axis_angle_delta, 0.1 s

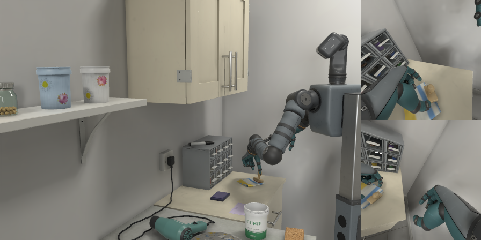R 379 26 173, -3 17 -98, 99 17 0, 20, tips 15 23 124, 15 71 126, 6 43 75, -10 40 66, -21 39 60. L 370 215 69, 1 -28 -96, -100 -2 0, 38, tips 15 -10 125, 16 -83 126, 6 -44 74, -10 -40 66, -21 -39 59. Camera -1285 1165 621, 94 -30 -15, -31 -95 -1

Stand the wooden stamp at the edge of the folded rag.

right position: 0.0 0.0 0.0; gripper: 2.0; thumb: 0.0 0.0 0.0; index: 0.0 0.0 -0.1; middle: 0.0 0.0 0.0; ring: 0.0 0.0 0.0; little: 0.0 0.1 -0.1
left position: 0.0 -0.2 -1.1; thumb: 0.0 0.0 0.0; index: 0.0 0.0 0.0; middle: 0.0 0.0 0.0; ring: 0.0 -0.1 -0.1; little: 0.0 0.0 0.0
